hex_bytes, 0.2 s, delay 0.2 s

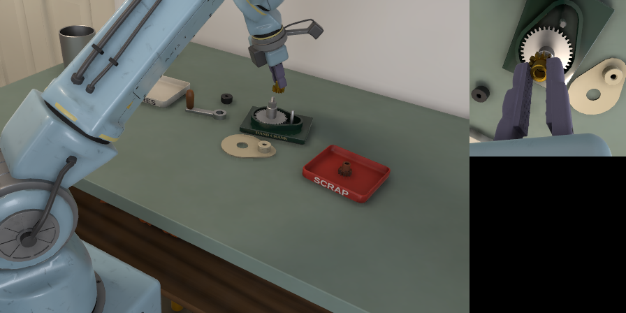R 119 412 911, 34 93 13, 35 0 -94, 14. Base. Camera 527, 3 55 83, 100 -6 0

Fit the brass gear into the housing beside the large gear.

7E78238BC7FA80980FFFF800800800
